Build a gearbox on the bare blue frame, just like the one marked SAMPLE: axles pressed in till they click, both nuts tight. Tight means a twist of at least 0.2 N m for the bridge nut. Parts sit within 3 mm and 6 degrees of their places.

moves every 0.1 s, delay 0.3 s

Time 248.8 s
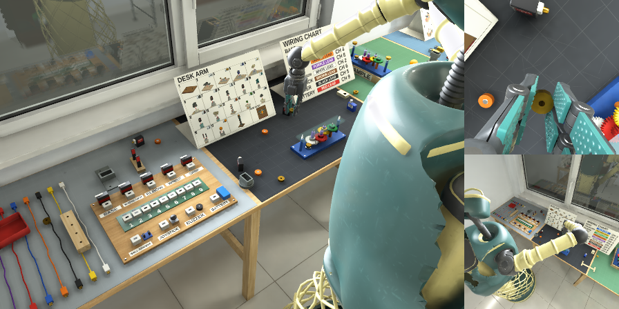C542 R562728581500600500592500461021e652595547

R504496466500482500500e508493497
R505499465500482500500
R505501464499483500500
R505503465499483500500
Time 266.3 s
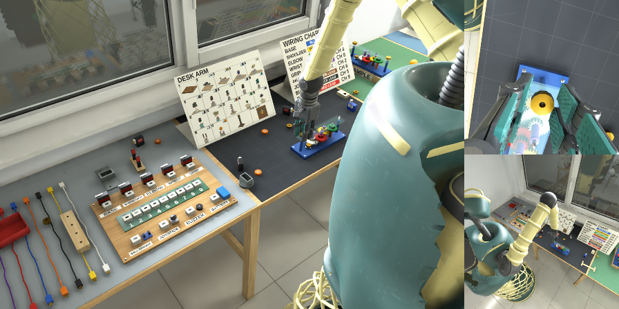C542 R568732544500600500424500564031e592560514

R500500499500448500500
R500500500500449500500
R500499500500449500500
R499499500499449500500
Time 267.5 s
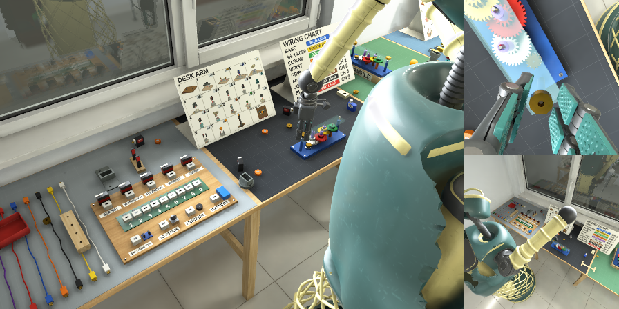C542 R568732544500600500501500400031e627571535

R499499500500448500500
R500500500500449500500e521515508
R500500500500449500500
R500500499500448500500e517514507
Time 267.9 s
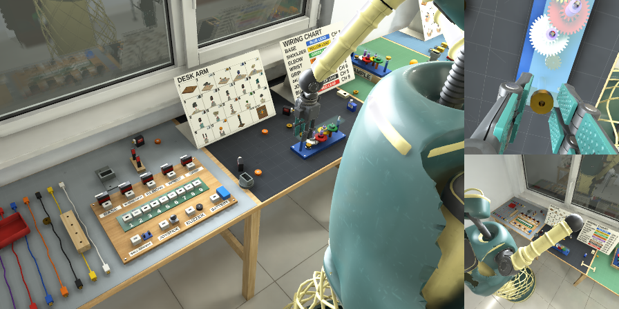C542 R568732544500600500572500431031e639578540

R499499500500448500500
R500500499500459500500e511510504
R499500499500480500500
R500500500500495500500
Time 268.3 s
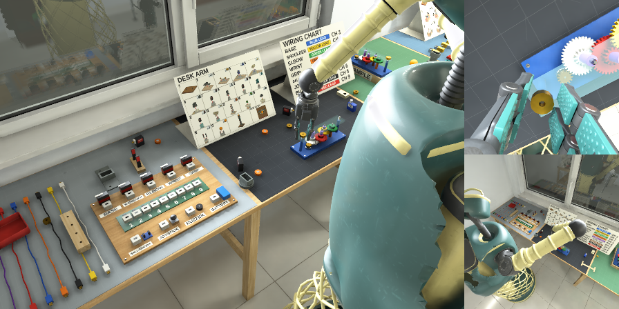C542 R568732544500600500600500502031e646583543

hold
hold
R500500500500478500500
R500500500500456500500e509508503
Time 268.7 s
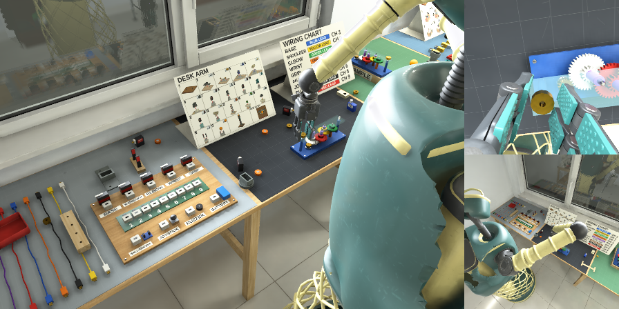C542 R568732544500600500598500520031e648585543

R499500500500449500500e512511504
R500500499500448500500
R500500499500448500500e509509503
R499499500500452500500
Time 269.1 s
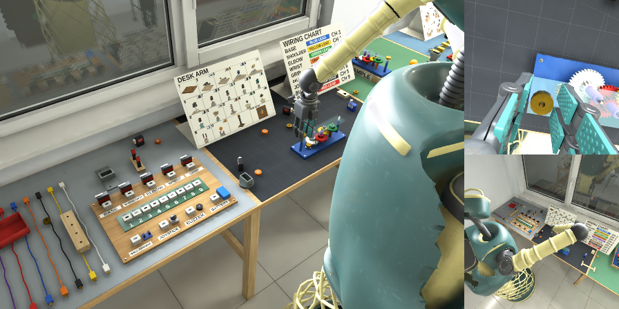C542 R568732544500600500574500567031e651588544

R500499500500471500500
R500500500500490500500
hold
R499500499500501500486
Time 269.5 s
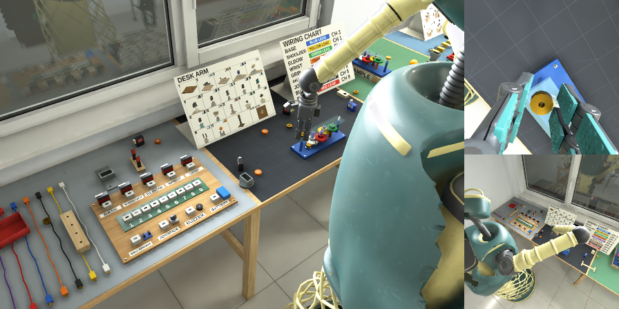C542 R568732544500600500518500598031e653590545

hold
R500500500
hold
R499499500500503500500e502502501
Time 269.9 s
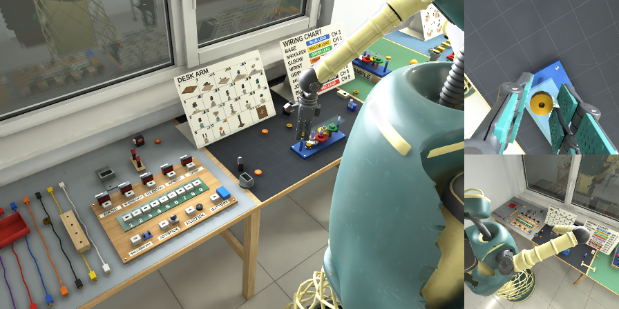C542 R568732544500600500518500598022e653590545

R499499500500521500494
R499499500500541500500e494494498
R499499499500549500500
R499499499500551500500e493492497
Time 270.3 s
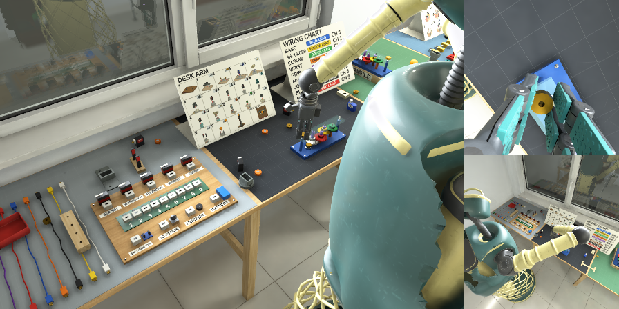C542 R568732544500600500531500595021e653590545

R499499499500551500500
R499499499500551500500e490491497
R499500499500551500500
R499500499500550500500e489489496
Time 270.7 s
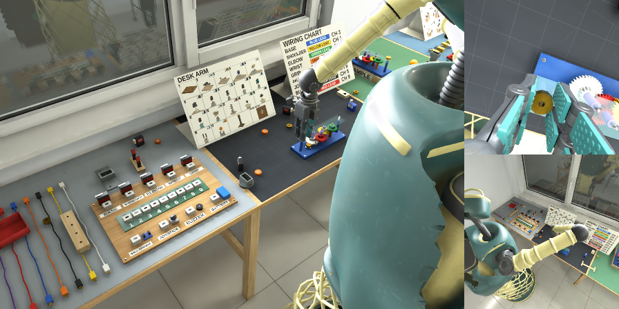C542 R568732544500600500588500547021e649587544

R499500499500551500500e487489495
R499500499500552500500e485488494
R499500499500553500500e482486493
R499500499500553500500e480485492
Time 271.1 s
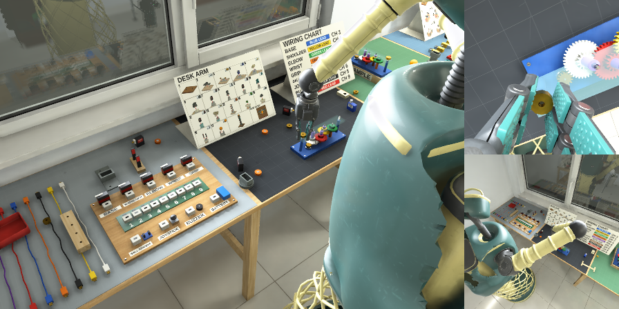C542 R568732544500600500593500462021e644582542

R499500499500553500500e478485491
R499500499500553499500e476485490
R499500499500553499500
R499500499500553499500e471484487
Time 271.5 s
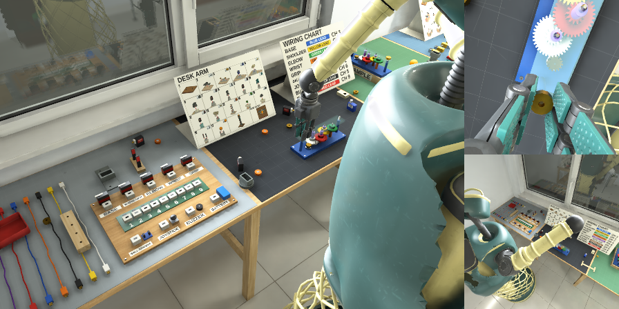C542 R568732544500600500545500411021e636576539

R500500499500553499500
R500500499500553500500e468485484
R500500499500553500500
R500500499500553499500e467488483
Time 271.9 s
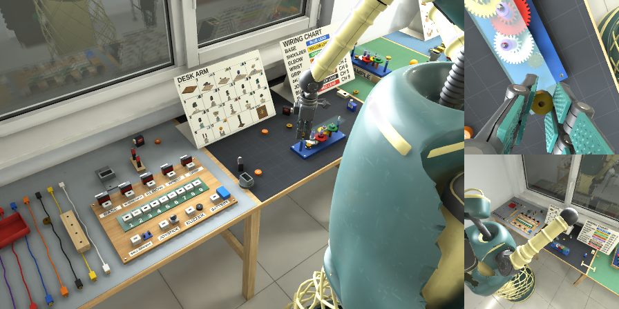C542 R568732544500600500457500410021e624569533

R500500499500553499500
R500500499500553499500
R500500499500553499500e472494484
R500500499500553499500
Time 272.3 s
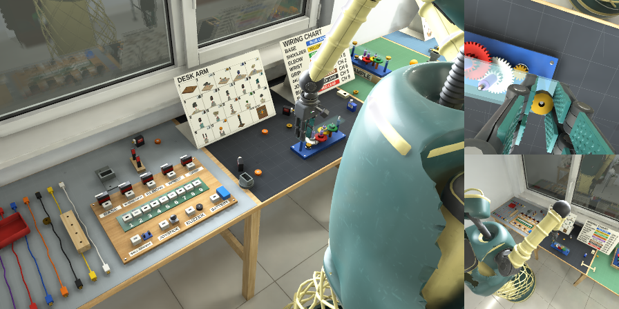C542 R568732544500600500409500460021e610563525

R501500499500553499500
R501500499500553499500
R501500499500553499500e478498487
R501500499500552499515
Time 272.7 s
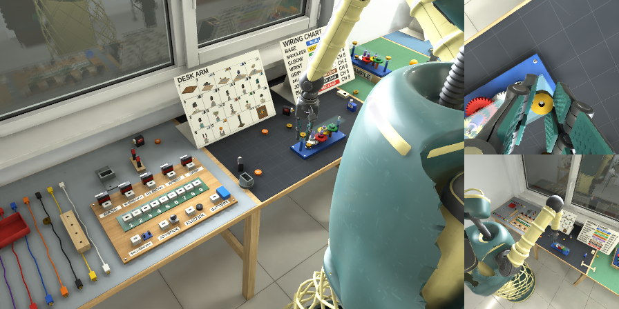C542 R568732544499600500408500539021e599561518

R501500499500538499511
R500500500500517499500
hold
R500500500
